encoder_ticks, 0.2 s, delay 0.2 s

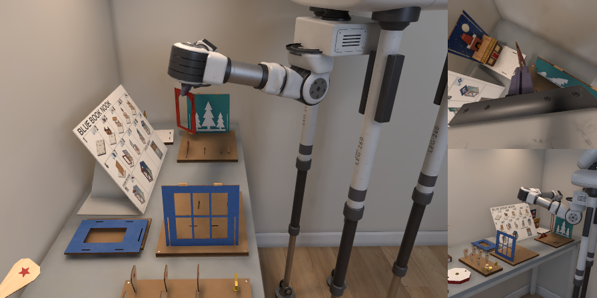R joints -10 104 88 127 111 63 -64, 526 -429 193, 28 -54 -79, -89 -46 0, 2. Torso joints 632. Base. Camera 746 857 588, -26 -86 -45, -96 29 0
1930,3229,3051,3494,3315,2767,1320,2,632,0,0,2048

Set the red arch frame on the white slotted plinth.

1906,3191,3053,3395,3182,2658,1666,0,632,0,0,2048
